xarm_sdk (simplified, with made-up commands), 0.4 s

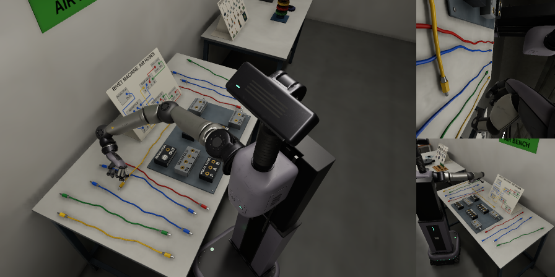R 402 -429 88, 57 38 -73, -53 85 3, 15, tips 14 20 91, 14 59 91, 5 37 63, -9 34 55. Base. Camera 493 299 1118, -40 -52 -76, -82 57 4
arm.set_servo_cartesian([402.1, -428.9, 88.3, 177.6, 43.3, -149.8])
arm.set_gripper_position(158)
arm.move_thumb(13.8, 20.3, 90.5)
arm.move_index(14.1, 59.1, 91.4)
arm.move_middle(5.0, 36.6, 62.8)
arm.move_ring(-8.5, 33.6, 55.5)
base.move(0.0, 0.0, 0.0)

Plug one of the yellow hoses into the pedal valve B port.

arm.set_servo_cartesian([385.5, -442.0, 68.8, 179.8, 43.5, -149.7])
arm.set_gripper_position(157)
arm.move_thumb(13.9, 19.8, 90.0)
arm.move_index(14.1, 59.0, 91.0)
arm.move_middle(5.5, 36.6, 62.6)
arm.move_ring(-8.5, 33.6, 55.4)
base.move(-0.2, 0.0, 0.0)
